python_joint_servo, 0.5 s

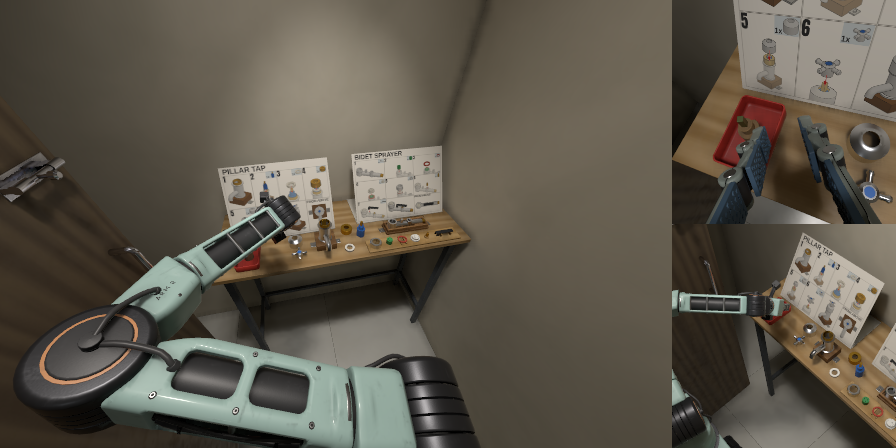R joints -80 72 -85 118 -61 -63 -83, 587 249 137, 60 32 -74, 51 -86 5, 34. Torso joints 369. Base. Camera 2 118 672, 73 -15 -67, -20 -98 0
arm.servo_j([-1.400, 1.250, -1.481, 2.061, -1.070, -1.094, -1.447])
arm.gripper.move(0.034)
torso.move(0.369)
base.move(0.000, 0.000, 0.000)

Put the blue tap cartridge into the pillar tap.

arm.servo_j([-1.053, 1.219, -1.529, 1.871, -1.395, -1.354, -1.608])
arm.gripper.move(0.037)
torso.move(0.370)
